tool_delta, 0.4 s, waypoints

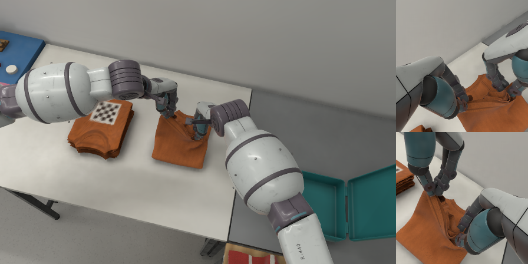R 62 868 467, -19 97 -16, -2 16 99, 3, tips 22 46 153, 29 69 154, 6 70 154. L -40 830 518, 12 97 -19, -44 -12 -89, 0, tips 21 -51 153, 29 -64 154, 6 -66 154. Base. Camera 986, 6 88 47, 100 -7 0

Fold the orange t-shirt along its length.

R509468490497500500497t502523491i500484493m500493497 L513541482503500500501t502488496i500506497m500504498 B500500500
